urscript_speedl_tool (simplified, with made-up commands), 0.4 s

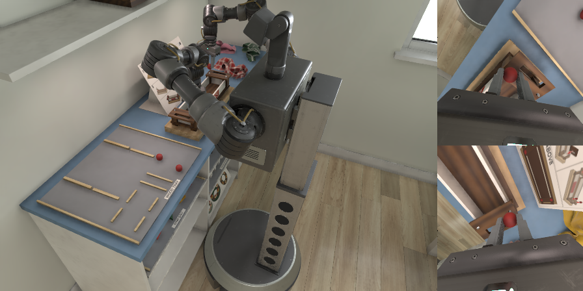R -27 780 1554, 0 100 0, -79 0 61, 27. L -92 806 1130, 0 100 0, -99 0 -14, 28. Base. Camera 948, 2 67 74, 100 -3 0

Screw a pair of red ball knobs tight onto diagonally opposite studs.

right: speedl(in_tool([-0.001, 0.001, 0.048, -0.01, -0.01, -0.01]), a=5)
right: rq_move(255)
left: speedl(in_tool([0.000, 0.000, 0.000, 0.00, 0.00, 0.00]), a=5)
left: rq_move(255)
set_base([0.000, 0.000, 0.000])
